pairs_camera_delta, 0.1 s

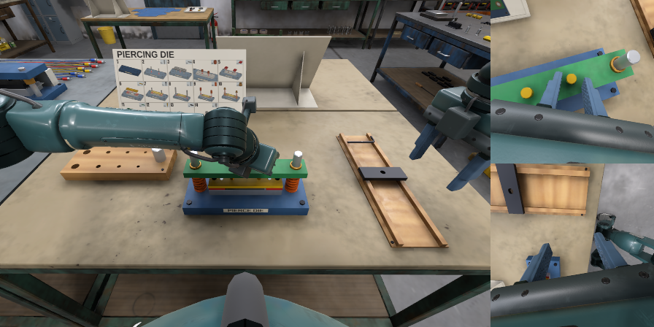R 331 6 385, 0 73 68, 27 66 -71, 68. L 32 0 516, 29 20 93, 87 34 -35, 32. Base. Head 0 43. Camera 478, 0 -73 -68

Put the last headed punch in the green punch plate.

R: position x=+3 y=+0 z=+9 rotation rx=+0.0 ry=+0.4 rz=+0.3 grip=-8 | L: position x=+0 y=-8 z=-6 rotation rx=-0.1 ry=-0.1 rz=+0.1 grip=+1 | base forward=+0 left=+0 turn_left=+0.0
